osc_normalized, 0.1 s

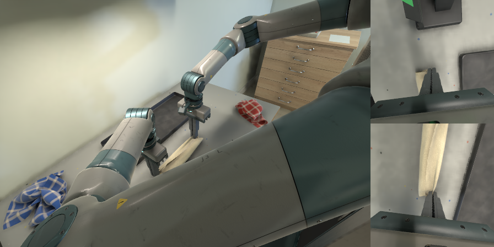R 525 83 801, 0 0 -100, 100 0 0, 3. L 531 326 801, 0 0 -100, 100 0 0, 2. Base. Camera 195 531 1378, 48 -56 -67, -79 -61 -5

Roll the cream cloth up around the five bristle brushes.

[0.001, -0.002, -0.001, 0.000, 0.000, 0.000, 0.95, 0.000, 0.000, 0.000, 0.000, 0.000, 0.000, 1.00, 0.000, 0.000, 0.000]
